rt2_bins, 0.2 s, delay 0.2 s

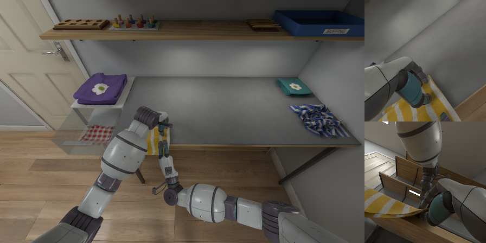R 585 107 811, 98 21 -7, 7 1 100, 14, tips 21 41 153, 30 75 154, 6 75 154. L 685 109 825, -1 -1 -100, -99 15 1, 34, tips 21 -31 153, 30 -85 155, 6 -86 155. Base. Head 0 49. Camera 162 0 1493, 66 0 -75, 0 -100 0

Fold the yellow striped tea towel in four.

0 128 128 128 128 128 128 226 128 128 128 128 128 128 128 128 128 128 128 127 128 128 128 181 128 128 128 128 128 128 128 128 128 128 128 128 128 128
